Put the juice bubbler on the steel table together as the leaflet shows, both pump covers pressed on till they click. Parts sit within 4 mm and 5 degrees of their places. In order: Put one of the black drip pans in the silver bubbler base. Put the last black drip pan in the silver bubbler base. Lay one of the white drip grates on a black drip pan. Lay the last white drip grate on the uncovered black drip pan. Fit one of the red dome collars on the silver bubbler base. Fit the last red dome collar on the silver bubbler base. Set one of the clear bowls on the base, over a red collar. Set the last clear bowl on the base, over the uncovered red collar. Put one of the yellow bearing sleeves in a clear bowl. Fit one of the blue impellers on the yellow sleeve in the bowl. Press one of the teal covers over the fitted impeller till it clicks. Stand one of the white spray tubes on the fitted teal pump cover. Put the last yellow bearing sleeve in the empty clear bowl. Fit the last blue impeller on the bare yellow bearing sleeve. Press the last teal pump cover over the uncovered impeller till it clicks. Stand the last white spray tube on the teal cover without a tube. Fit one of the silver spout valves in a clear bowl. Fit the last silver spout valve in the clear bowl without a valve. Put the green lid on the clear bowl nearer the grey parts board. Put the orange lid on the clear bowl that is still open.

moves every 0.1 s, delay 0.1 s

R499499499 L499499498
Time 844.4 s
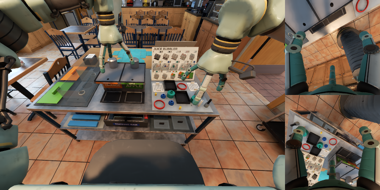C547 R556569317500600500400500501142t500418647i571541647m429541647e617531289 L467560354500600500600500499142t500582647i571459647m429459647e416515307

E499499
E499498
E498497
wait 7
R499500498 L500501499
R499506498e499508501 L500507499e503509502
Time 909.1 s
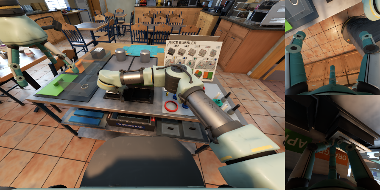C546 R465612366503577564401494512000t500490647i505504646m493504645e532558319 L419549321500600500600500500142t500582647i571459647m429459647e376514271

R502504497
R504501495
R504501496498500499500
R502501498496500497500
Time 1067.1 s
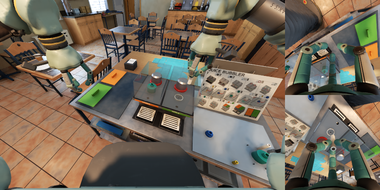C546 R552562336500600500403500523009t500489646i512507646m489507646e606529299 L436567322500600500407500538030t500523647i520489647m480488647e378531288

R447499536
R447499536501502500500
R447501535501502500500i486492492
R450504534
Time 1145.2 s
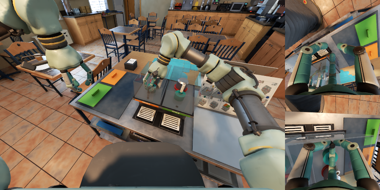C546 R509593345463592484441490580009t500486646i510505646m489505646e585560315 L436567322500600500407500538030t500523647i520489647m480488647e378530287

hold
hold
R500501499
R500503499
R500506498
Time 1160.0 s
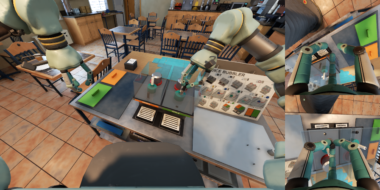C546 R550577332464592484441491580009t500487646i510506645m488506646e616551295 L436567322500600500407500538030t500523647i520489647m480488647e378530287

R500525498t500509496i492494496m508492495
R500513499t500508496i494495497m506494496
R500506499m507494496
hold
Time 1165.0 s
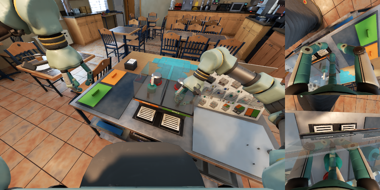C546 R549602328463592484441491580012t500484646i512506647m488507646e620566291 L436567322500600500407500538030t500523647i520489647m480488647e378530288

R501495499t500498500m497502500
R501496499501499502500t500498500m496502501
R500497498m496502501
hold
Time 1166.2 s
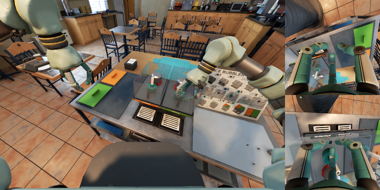C546 R549590328461591485441488580020t500481646i515508646m484509646e620561292 L436567323500600500401500516031t500524647i520489647m479488647e379531288

R501453498t500500501 L501499501500477500500
R503461498t500497500i503502500m497502500 L501499501500477500500
R505472497501499499500 L501499501500477500500
R507480496502496497500t500497500 L501499500500477500500
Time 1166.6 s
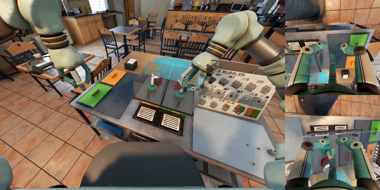C546 R549574328461591485441488580022t500481646i517509646m484509646e618551293 L436567323500600500401500488031t500524647i520489647m479488647e379532290

R508487495504491494500 L501498500500477500500
R508490495506486492500 L500498500500479500500
R508493495508483490500 L500499500500485500500
R508495495508481490500
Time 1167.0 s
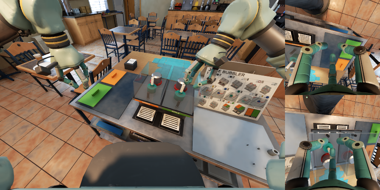C546 R552568327468594485433488574027t500478646i519510646m482511646e617544293 L436567324500600500408500460031t500524647i520489647m479488647e380533291

R509496495509481489500
R510497494508481490500
R511497493509482489500
R512498493508482490500
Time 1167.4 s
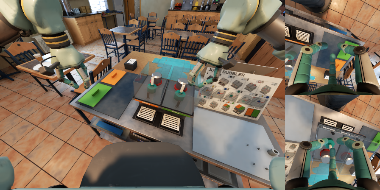C546 R556567326483598490417491555027t500478646i519510646m482511646e617537292 L437567324500600500411500454031t500524647i520489647m479488647e380534291

R512498493509482489500
R512499494508482490500
R508499495505488493500
R504499497502494497500
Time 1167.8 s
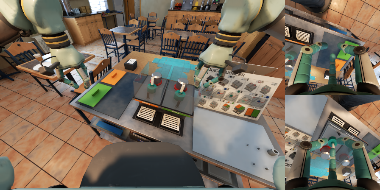C546 R560567324497600498406498534027t500478646i519510646m482511646e617532289 L437567324500600500411500455031t500524647i520489647m479488647e380534291

hold
hold
hold
B500502495
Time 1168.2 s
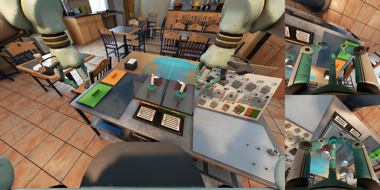C546 R561567323500600500404500529027t500478646i519510646m482511646e618531288 L436567324500600500411500455031t500524647i520489647m479488647e380534291

B499507486
B499512475
B499517464
B499522454
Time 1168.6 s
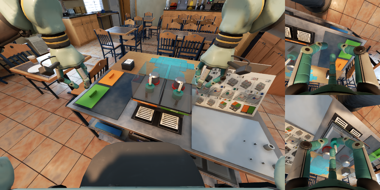C546 R561567323500600500404500529027t500478646i519510646m482511646e617531290 L436567324500600500411500455031t500524647i520489647m479488647e379534290

B498527445
L498499499 B498530437
B498533430
B499536424
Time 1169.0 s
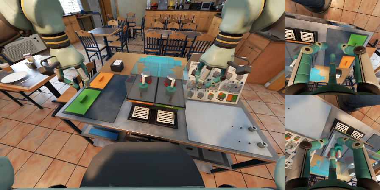C546 R561567323500600500404500529027t500478646i519510646m482511646e618531292 L436567324500600500411500455031t500524647i520489647m479488647e380534288

B499539419
B499541415
B499542413
B499542413
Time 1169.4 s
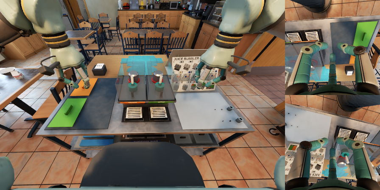C546 R561567324500600500404500529027t500478646i519510646m482511646e617531292 L436567324500600500411500455031t500524647i520489647m479488647e380534288

B499541413
B499540415
B499538418
B499536424
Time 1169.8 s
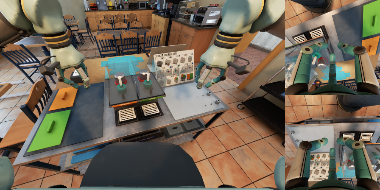C546 R561567324500600500404500529027t500478646i519510646m482511646e618531292 L436567324500600500411500455031t500524647i520489647m479488647e380534288

B498534430
B498531437
B498526445
B499521454
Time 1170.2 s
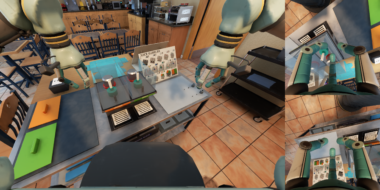C546 R561567324500600500404500529027t500478646i519510646m482511646e618531291 L436567324500600500411500455031t500524647i520489647m479488647e380534289

B499517464
B499512474
B499507485
hold
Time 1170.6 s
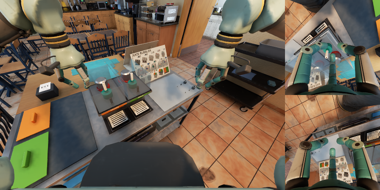C546 R561567324500600500404500529027t500478646i519510646m482511646e618531289 L437567324500600500411500455031t500524647i520489647m479488647e380534290

hold
hold
hold
hold
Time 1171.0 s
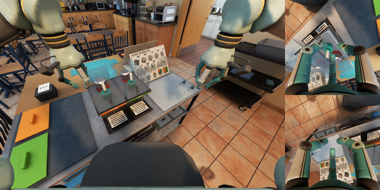C546 R561567323500600500404500529027t500478646i519510646m482511646e618531288 L436567324500600500411500455031t500524647i520489647m479488647e380534291

hold
L491499493501500500500t500499500m501500500
L482500488502500501500
L470501481503499501500
L463504477503499502500
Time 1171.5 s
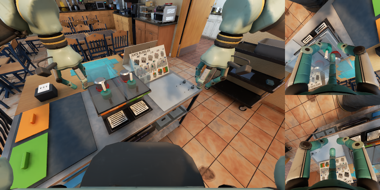C546 R561567323500600500404500529027t500478646i519510646m482511646e618531288 L434567322499600501411500455030t500523647i520489647m480488647e378534288

L456509473504498502500
L452515470504498503500
L451522469504498503500
L452527469504499503500
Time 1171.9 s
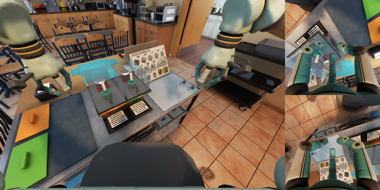C546 R561567323500600500404500529027t500478646i519510646m482511646e618531288 L419570314497600506412500453030t500523647i520489647m480488647e367538275

L455531470504499503500
L456534471504499503500
L457536472504498503500
L458537472505498503500
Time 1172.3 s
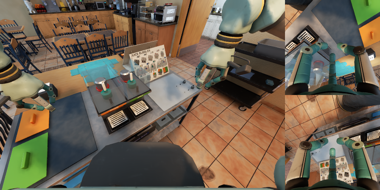C546 R561567324500600500404500529027t500478646i519510646m482511646e618531289 L402581304494599511412500452030t500523647i520489647m480488647e357547254

L458537471505498503500
L458537471505499503500
L458537471504498503500
L458537472504498503500e506519435
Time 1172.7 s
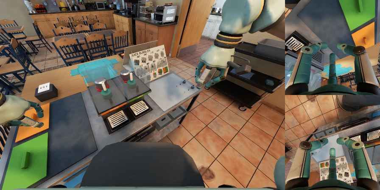C546 R561567324500600500404500529027t500478646i519510646m482511646e618531289 L387595295490598516413500450030t500523647i520489647m480488647e353557230

L458537472505498503500e511519438
L458537472505499503500e514519440
L458537472505499503500e517516445
L458537472504499503500e519518452
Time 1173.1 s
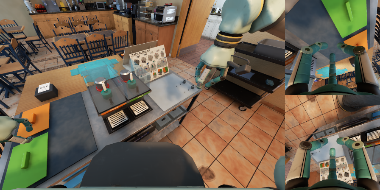C546 R561567324500600500404500529027t500478646i519510646m482511646e618531289 L371609286487597522415500448030t500523647i520489647m480488647e356563207

L459535473505498503500e520517457
L462534475505498503500e519516465
L469533479e516517472
L477530484503499502500e512514483
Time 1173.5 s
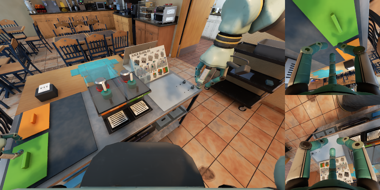C546 R561567324500600500404500529027t500478646i519510646m482511646e618531289 L356623277484595527415500447030t500523647i520489647m480489647e363569191

L487526490e508512491
L494523494e504508496
L499513498e501506501
Le500503501
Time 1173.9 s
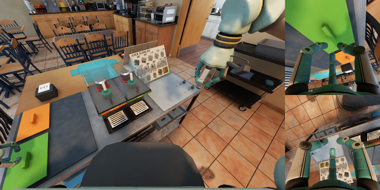C546 R561567324500600500404500529027t500478646i519510646m482511646e618531289 L350633273482594529416500446030t500523647i520489647m480488647e367574185

L501499499
hold
hold
hold
hold
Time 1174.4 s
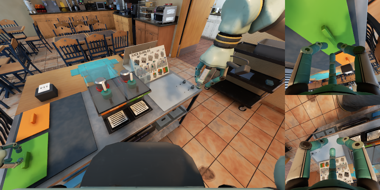C546 R561567324500600500404500529027t500478646i519510646m482511646e618531289 L349635272482594529416500446030t500523647i520489647m480488647e367575185

hold
L502508499
L504518499
L504526499
L503526499t500495500i496502500m504502500
L501524499t500494500i495503500m504503500
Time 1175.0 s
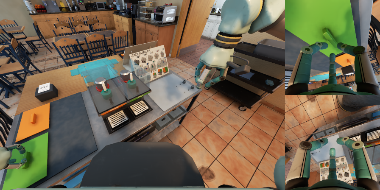C546 R561567324500600500404500529027t500478646i519510646m482511646e618531289 L350640272482594529416500446030t500523647i520489647m480488647e367577186

L501521499t500494500i495503500m505503500
L501513499t500494500i495503500m505503500
Lt500495498i494503497m506504497
Lt500484492i483511489m517511489
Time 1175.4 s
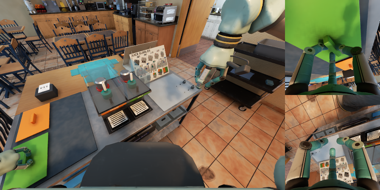C546 R561567324500600500404500529027t500478646i519510646m482511646e618531289 L350648272482594529416500446019t500518648i515491647m485491647e368580186

Lt500476485i474517480m526516480
Lt500477486i479516484m521515484
Lt500477486i486516488m514515488
Lt500478487i486517487m513517488
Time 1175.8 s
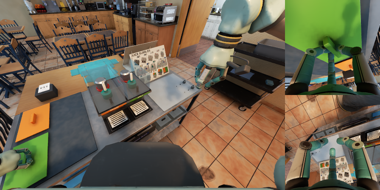C546 R561567324500600500404500529027t500478646i519510646m482511646e618531289 L350649272482594529416500446008t500516646i506492643m494492643e368580187

Lt500477486i485518486m514518487
Li485519486
L500493499
L500483499
L500470499t500476485i486519486m513518487e498489498
L501459499500500501500t500476486i481515483m519515484e497485499
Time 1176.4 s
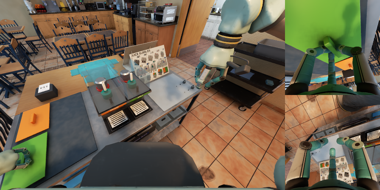C546 R561567324500600500404500529027t500478646i519510646m482511646e618531289 L350646272482594529416500446008t500516646i506493643m494492643e368579186

L502450499e497484499
L503442500
L506438503
L511437508
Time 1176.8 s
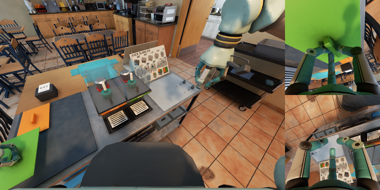C546 R561567324500600500404500529027t500478646i519510646m482511646e618531289 L351628272481594529416500446008t500516646i506492643m494492643e367573185

L519441514
L526445520e483482530
L533451526
L537456530
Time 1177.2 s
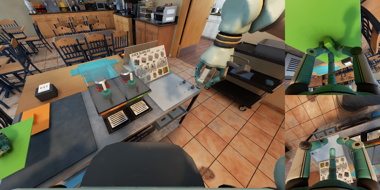C546 R561567324500600500404500529027t500478646i519510646m482511646e618530289 L357608278481594529416499446008t500516646i506492643m494492643e363564190

L540459532
L541461533
L541462533
L542462533
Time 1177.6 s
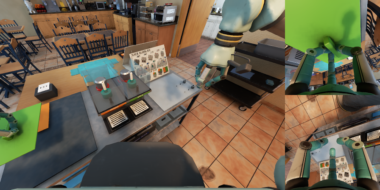C546 R561566324500600500404500529027t500478646i519510646m482511646e618530289 L371593289481594529416499446008t500516646i506492643m494492643e356559208

L541461532
L541461533
L541462533e505483576
L542462533e511476574
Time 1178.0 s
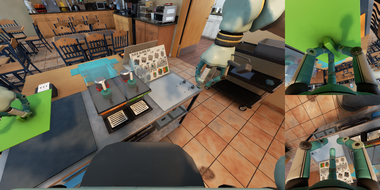C546 R561566324500600500404500529027t500478646i519510646m482511646e618530289 L386580301481594529416499446008t500516646i506492643m494492643e353554234

L543463533e517467568
L545467534500500500500e522462562
L546473536e526461556
L547479538e529463552
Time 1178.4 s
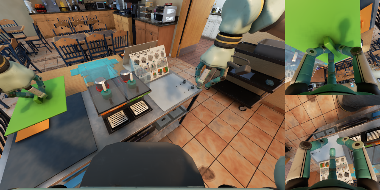C546 R561567324500600500404500529027t500478646i519510646m482511646e618531289 L401569313481594528416499446008t500516646i506492643m494492643e358544258

L548485539e532468550
L549490539
L549495540
L549497540
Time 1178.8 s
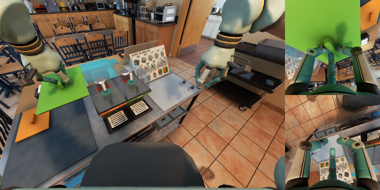C546 R561567324500600500404500529027t500478646i519510646m482511646e618531289 L418564328481594528416499446008t500516646i506492643m494492643e369532276

L549498540e543490546
L550498540e545487541
L549498540
L549497540
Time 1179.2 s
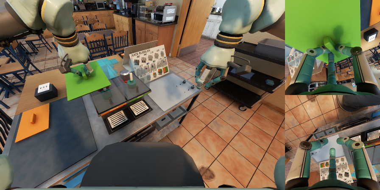C546 R561567323500600500404500529027t500478646i519510646m482511646e618531288 L435564342481594528416499446008t500516646i506492643m494492643e385528293

L549498540
L549498540
L549498540
L548497540
